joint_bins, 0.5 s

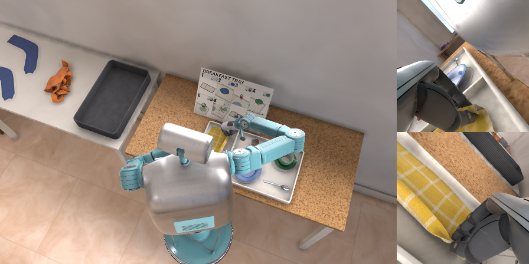R joints 57 73 -80 117 80 -34 -23, 389 -254 36, 0 0 -100, 50 87 0, 0, tips 15 35 124, 20 49 125, 5 48 124. L joints 39 8 -74 100 74 -59 -49, 206 -150 34, -17 -29 -94, 47 82 -34, 0, tips 12 -33 124, 18 -46 124, 4 -45 124. Torso joints 310. Base. Camera -497 -30 1847, 46 -3 -89, -15 -99 -4

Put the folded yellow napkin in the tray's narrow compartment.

123 131 126 125 133 134 118 0 128 128 128 128 128 128 128 128 128 125 122 125 120 125 132 125 0 128 128 128 128 128 128 128 128 128 128 128 128 128
